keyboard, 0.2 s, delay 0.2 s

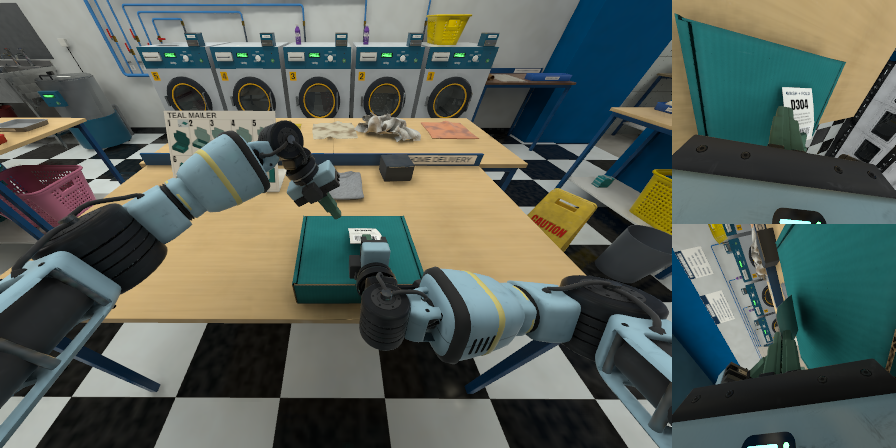R 71 374 357, 0 24 97, -1 97 -24, 0. L 0 352 432, 52 85 -1, 85 -52 -1, 0. Base. Head 0 42. Camera 513, 0 67 74, 100 0 0

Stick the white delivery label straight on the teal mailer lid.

R> f2 s2 L> d5 f1
